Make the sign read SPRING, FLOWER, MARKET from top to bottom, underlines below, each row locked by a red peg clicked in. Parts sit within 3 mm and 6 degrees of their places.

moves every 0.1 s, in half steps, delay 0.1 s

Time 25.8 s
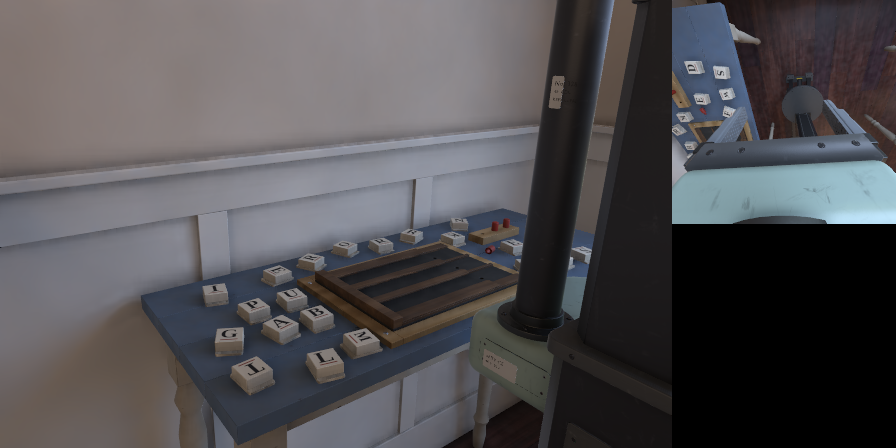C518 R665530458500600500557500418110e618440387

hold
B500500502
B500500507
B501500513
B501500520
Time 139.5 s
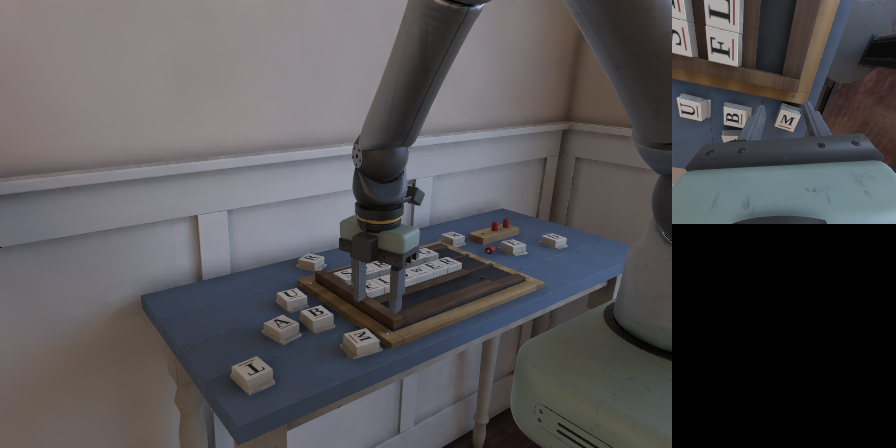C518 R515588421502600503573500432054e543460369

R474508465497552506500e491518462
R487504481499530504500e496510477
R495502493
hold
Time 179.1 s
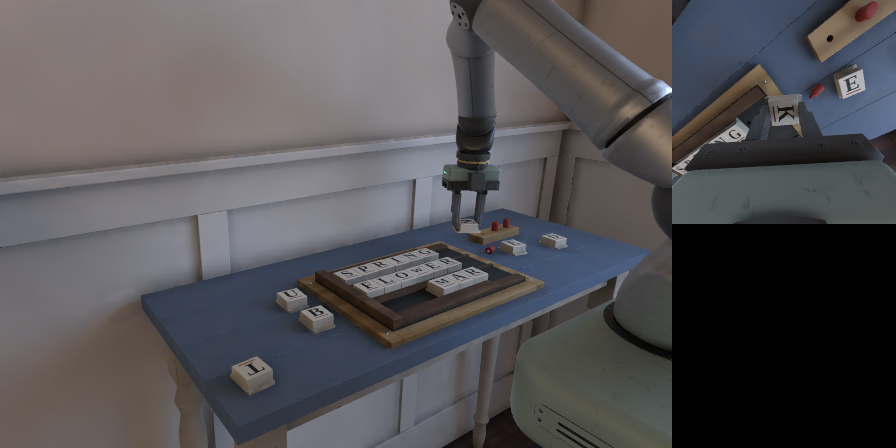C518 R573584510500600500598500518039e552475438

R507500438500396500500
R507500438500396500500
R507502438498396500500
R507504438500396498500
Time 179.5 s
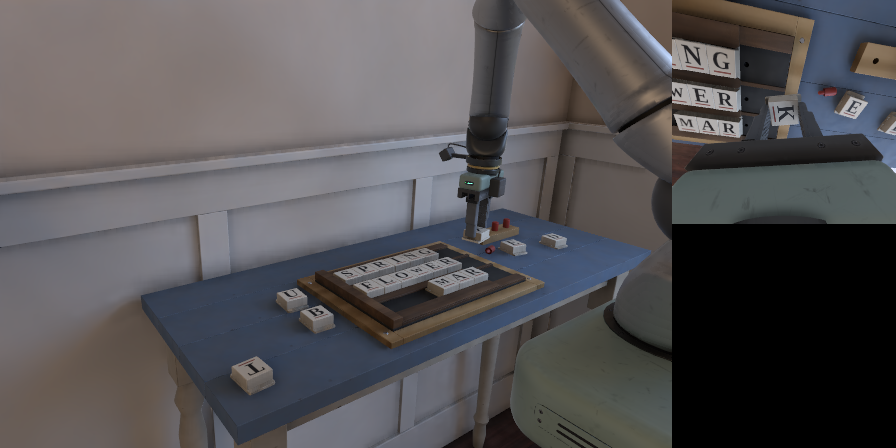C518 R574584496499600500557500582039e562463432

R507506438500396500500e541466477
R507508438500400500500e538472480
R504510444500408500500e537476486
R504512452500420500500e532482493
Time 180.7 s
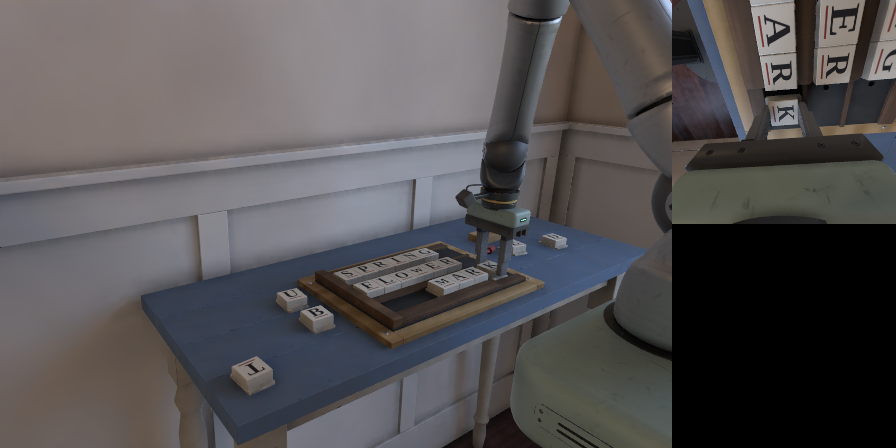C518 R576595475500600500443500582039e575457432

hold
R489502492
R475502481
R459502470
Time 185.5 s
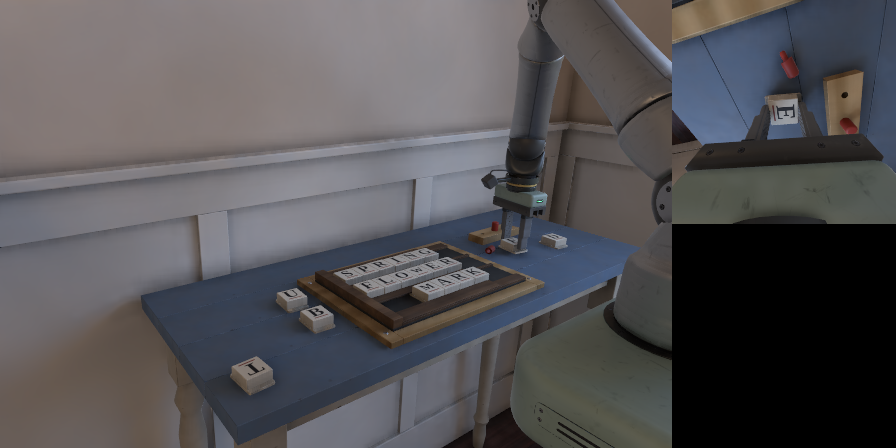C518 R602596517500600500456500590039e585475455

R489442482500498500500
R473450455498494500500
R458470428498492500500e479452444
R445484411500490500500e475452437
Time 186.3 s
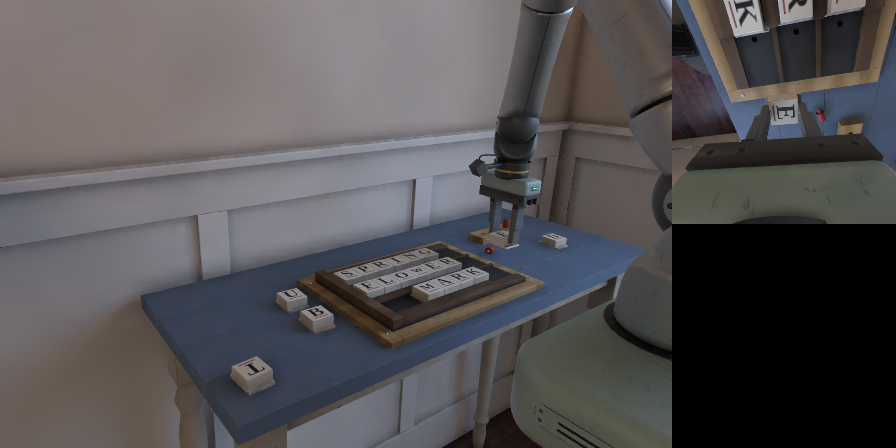C518 R585585488500600500447500585039e579457433

R457520432500492502500e486488473
R473528459e489502496
R489534480498498500500e491512515
R497532493
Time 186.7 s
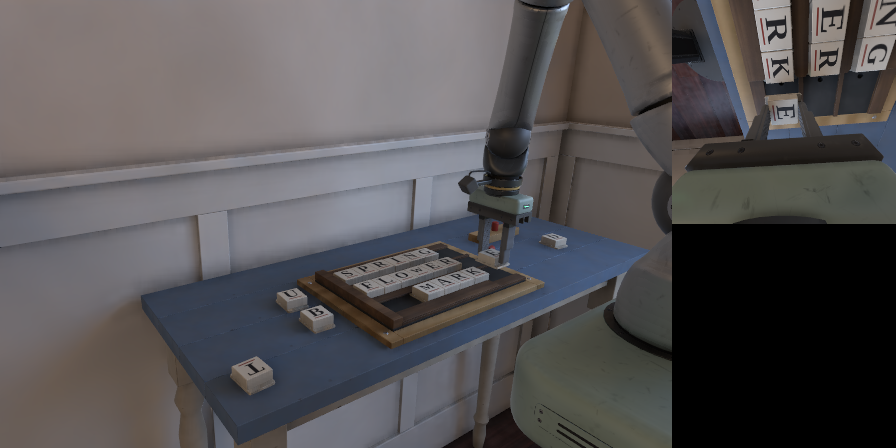C518 R577590476500600500443500582039e576454427

R500526500
R500518502
R500512502
R500506500
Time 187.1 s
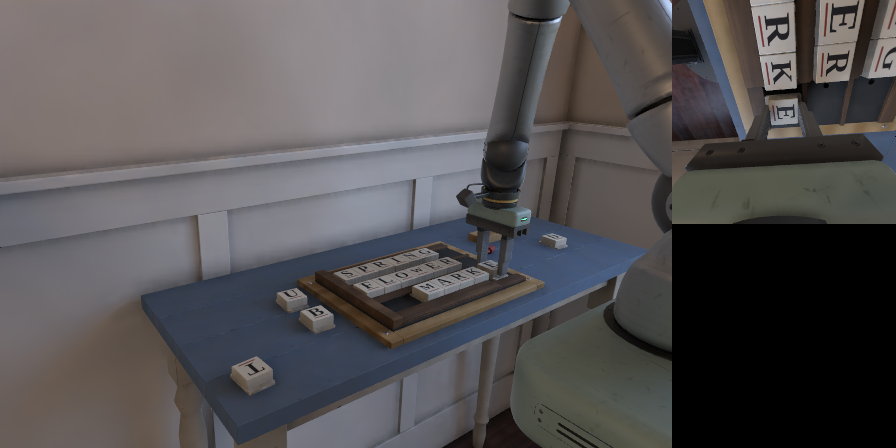C518 R577595475500600499443500582039e575457431

hold
hold
R489502492
R475502481
R459502470
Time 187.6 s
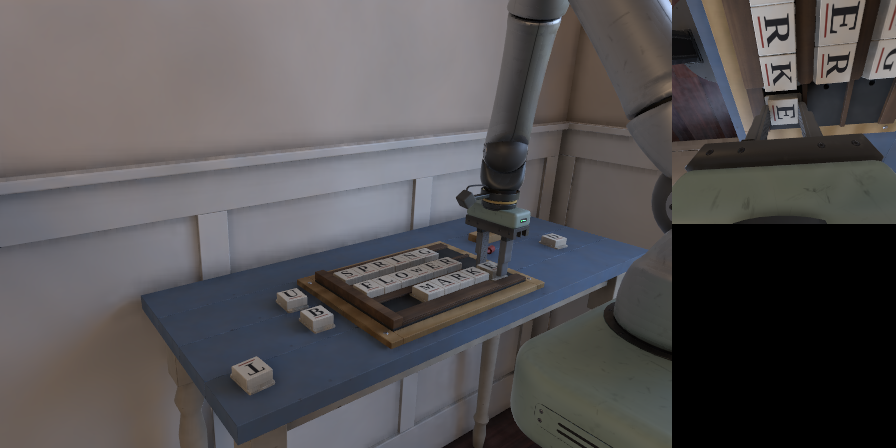C518 R576595475500600500443500582039e575457432

R451502465
R457502468
R468502476500500500515
R482502489
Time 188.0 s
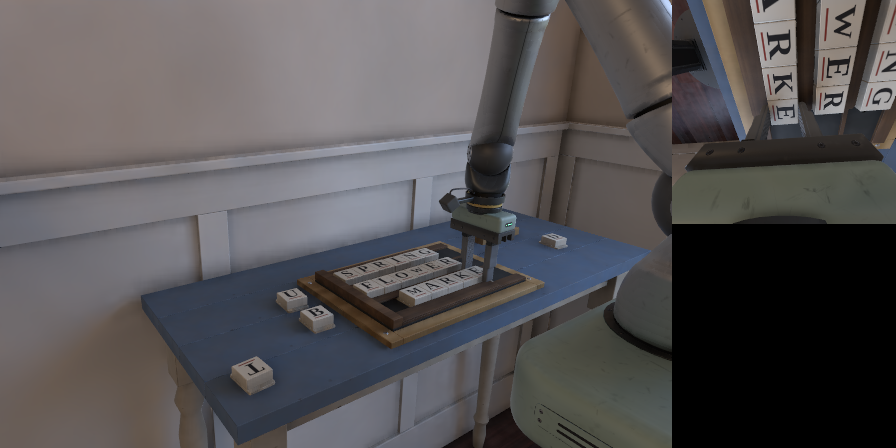C518 R567595468500600500443500582039e570456427

hold
hold
hold
hold
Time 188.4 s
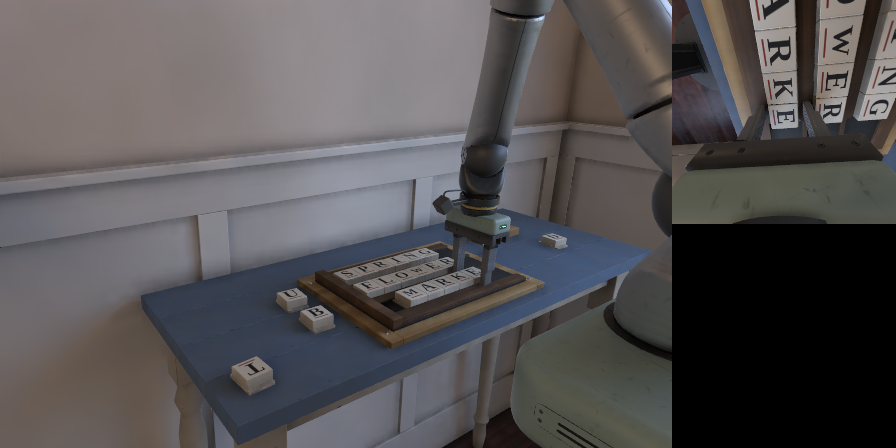C518 R565596467500600500443500582054e569456426

R498484500
R496470497
R484466485
R464470471e488482453
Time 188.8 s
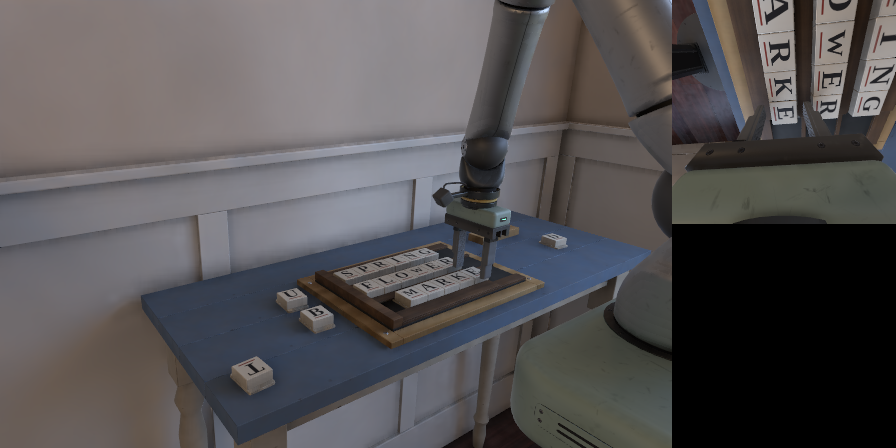C518 R564591466500600500443500582054e570454423

R439476453500498500500e477486445
R418482437
R407486427500498500500
R404488424500496500500
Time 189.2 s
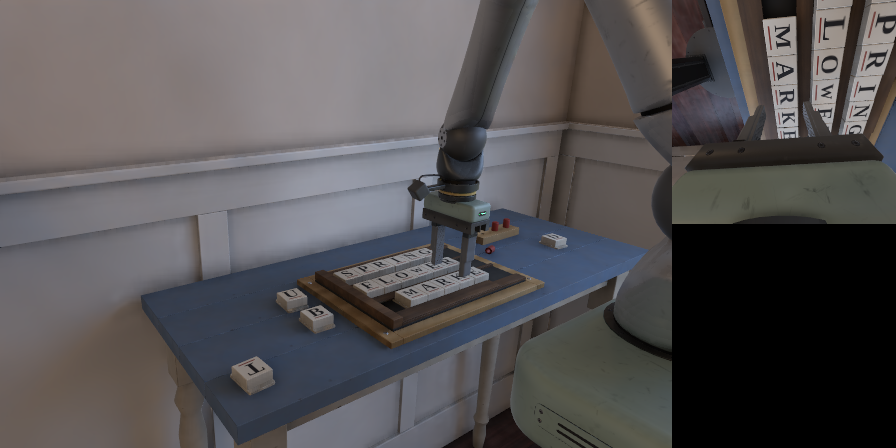C518 R549586455500600500442500581054e566451412

R402490422
R402492424500498500500e465502443
R402494424500498500500e463508447
R402498424e464510451
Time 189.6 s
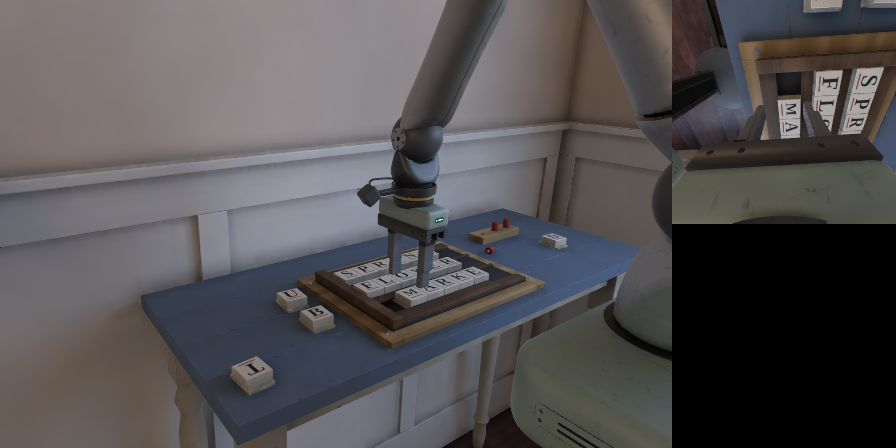C518 R528584438500600500440500580054e560450399

R402500424498496502500e463514455
R402502424e463518455
R404506424500498500500
R402508424500498500500
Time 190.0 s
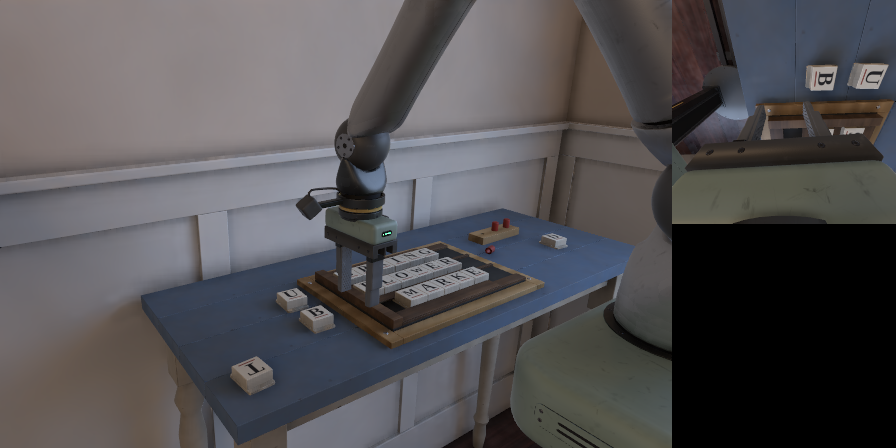C518 R506584421500600500439500579054e551453388

R402510424500496502500
R404512424
R407512427500498500500
R415514432500498500500e459540458
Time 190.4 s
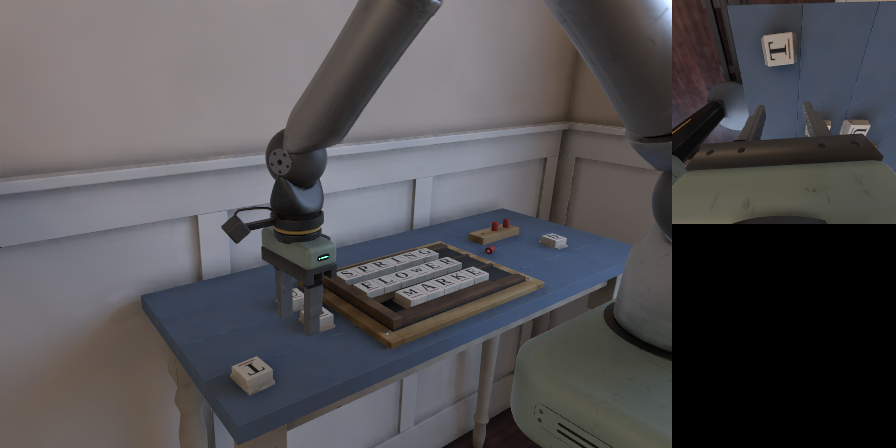C518 R485587404500600500437500578054e542460379

R436512448e467534466
R461508469500498502500
R482502489
hold
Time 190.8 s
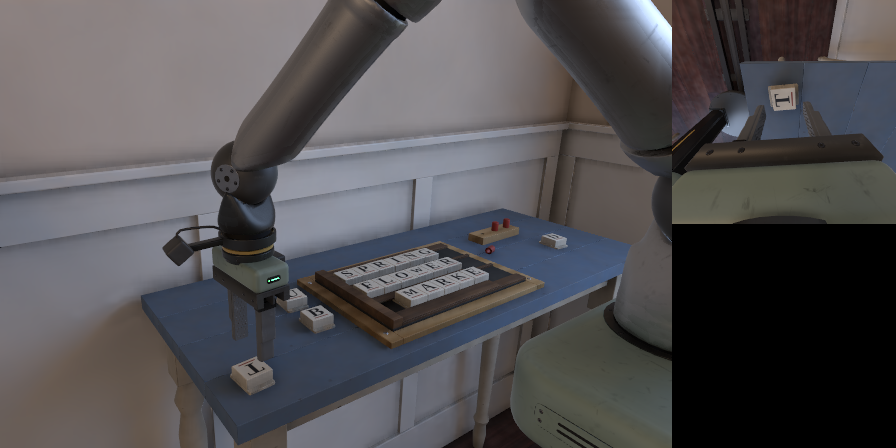C518 R473589395500600500436500577054e535467372

hold
R500500500
R500502500
R500508500
R500518500
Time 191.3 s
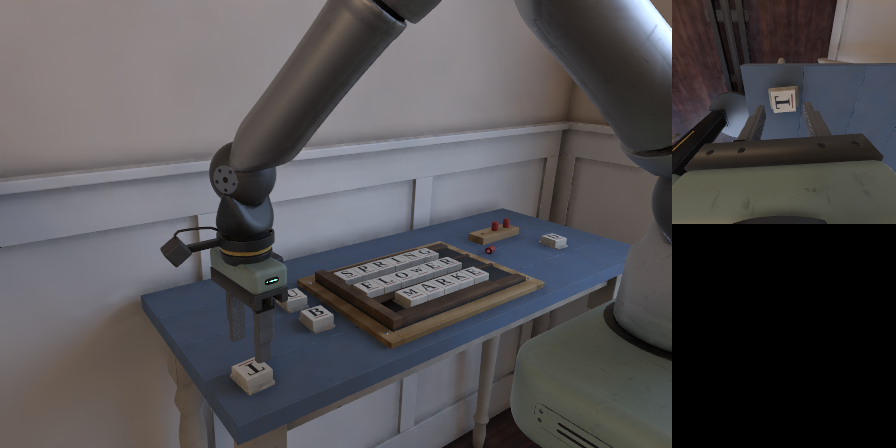C518 R473589394500600500436500577054e534468372

R498532500
R498540500
R500536500
R500524500
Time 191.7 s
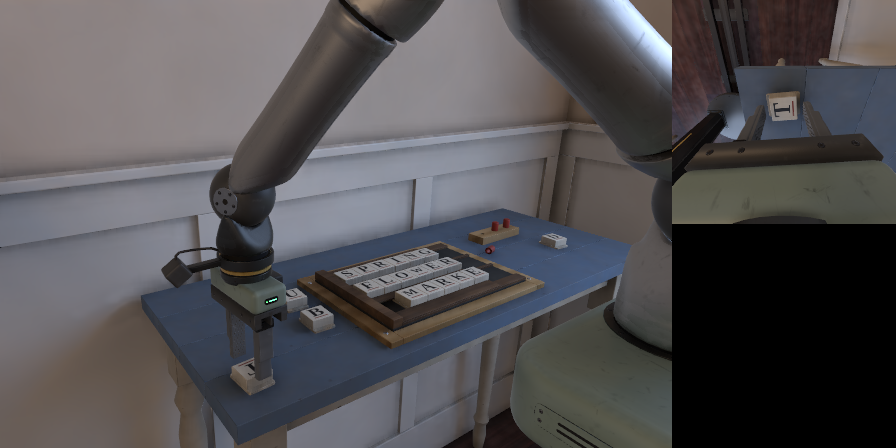C518 R472596394500600500436500577054e531471373

hold
R500502500
R500500500500500500476
hold
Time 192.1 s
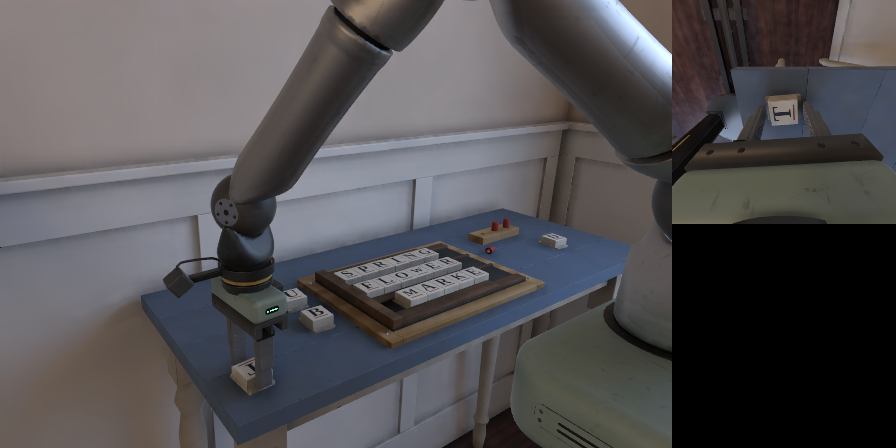C518 R472599394500600500436500577053e530473373

hold
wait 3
R500484500
R502468500
R507450505500506500500
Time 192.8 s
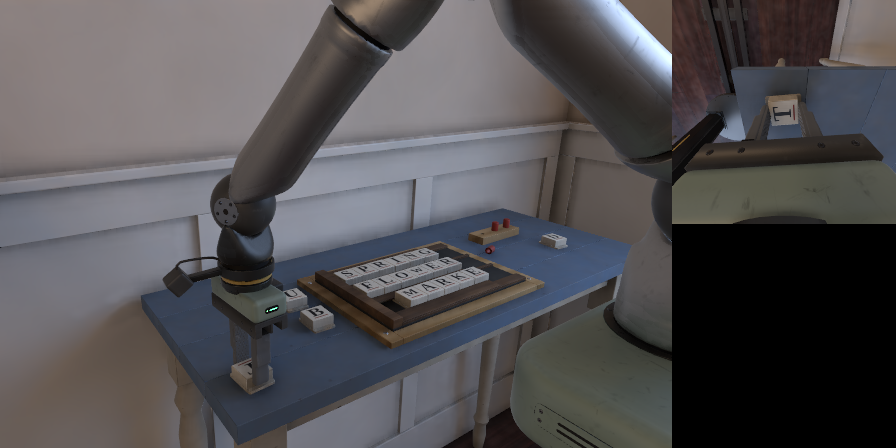C518 R472597394500600500436500577039e530472373

R520440514500516498500
R545450534500538498500e538462494
R568470553500560500500e536466500
R584482566500576500500e537466509
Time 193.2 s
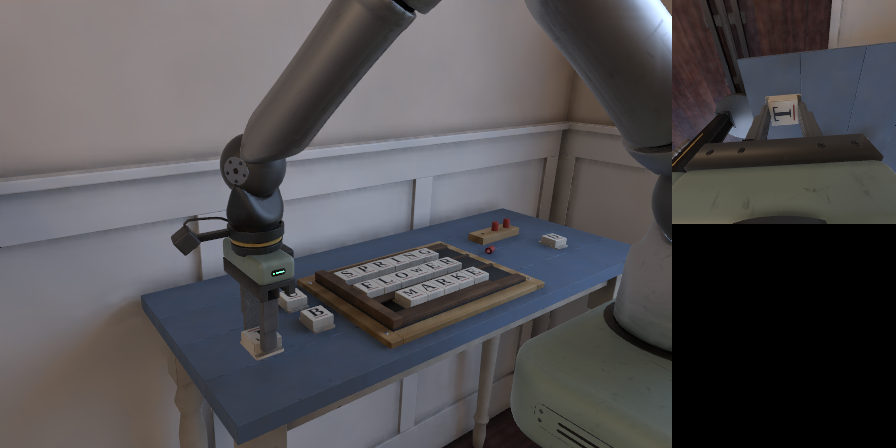C518 R477586398500600500448500585039e537465373

R593486573500582500500e534470512
R596490576500586500500
R598492576500586498500
R598492576500586498500
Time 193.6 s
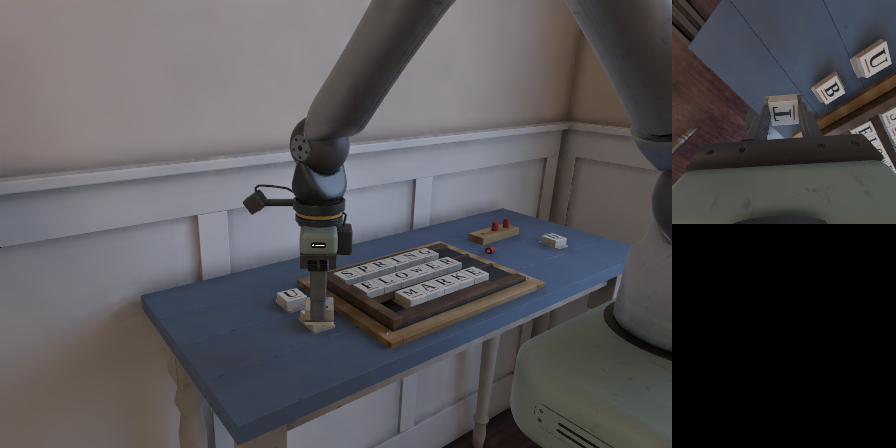C518 R497583413499600500507500600039e545457375

R596494576500586498500e519486520
R596496576500586500500e511492520
R597498574500584500500e506496523
R598500576500586498500
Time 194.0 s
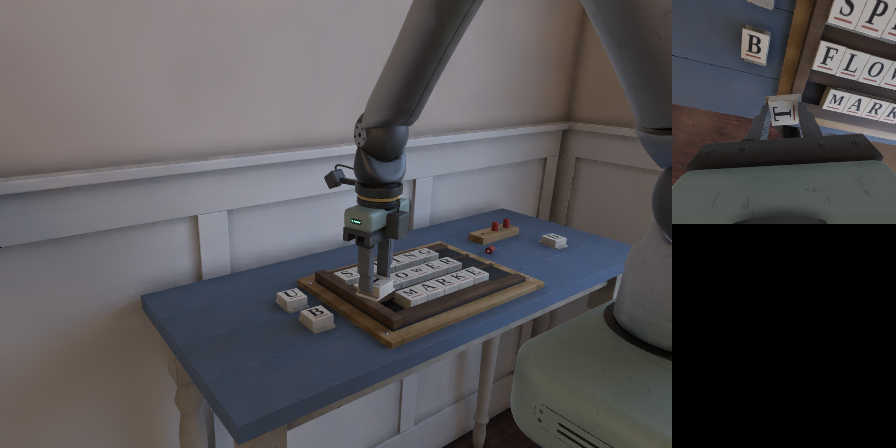C518 R518582430500600500567500574039e550454380

R598502576500586498500
R596504576500586500500
R597506574500584500500e483516548
R596508576500584498500e477524551
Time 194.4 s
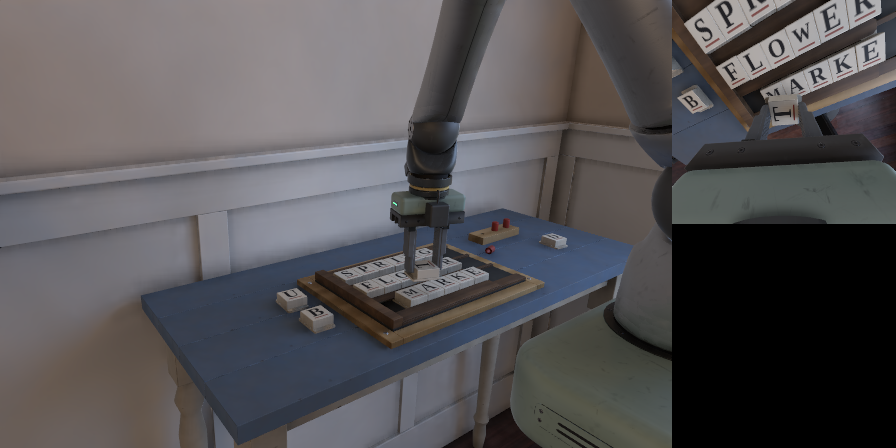C518 R540582447500600500598500517039e550454389

R596510576500586498500e475530561
R596512576500586500500e477534571
R595514574500584500500e480538578
R584516566500572498500e485540574
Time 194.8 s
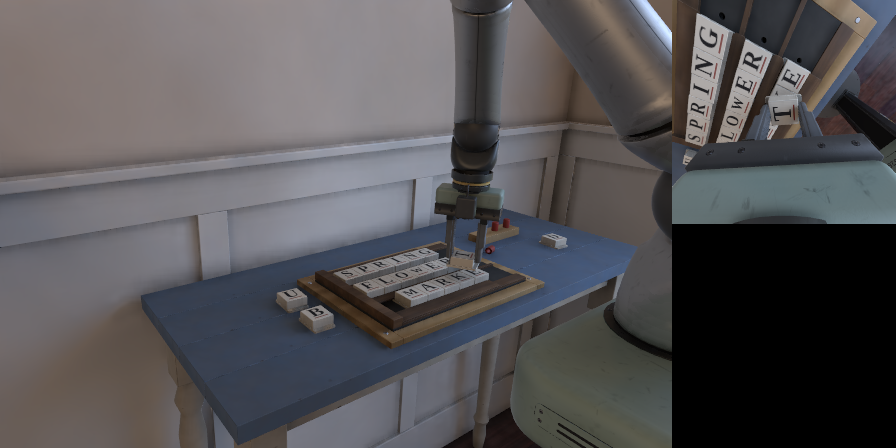C518 R561584463500600499588500453039e545461403

R568520553502560498500e490538567
R543526532502538500500e493532552
R520532514500516500500
R505532505
